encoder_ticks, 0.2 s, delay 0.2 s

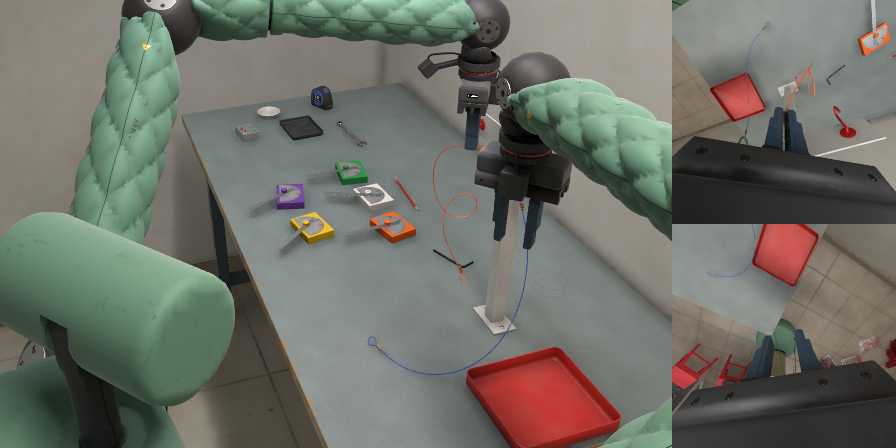R joints 128 21 -100 100 -55 88 -132, 643 82 442, 0 0 -100, 47 -88 0, 30. L joints -35 141 37 87 130 -83 159, 818 380 413, 0 0 -100, 73 69 0, 5. Torso joints 580. Camera -6 -544 1010, 43 73 -53, 86 -52 -1
3510,2283,911,3191,1426,3052,546,30,1646,3647,2470,3040,3524,1107,3862,5,580

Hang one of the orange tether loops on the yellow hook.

3510,2283,911,3191,1426,3052,547,30,1627,3659,2472,3019,3526,1113,3854,0,580
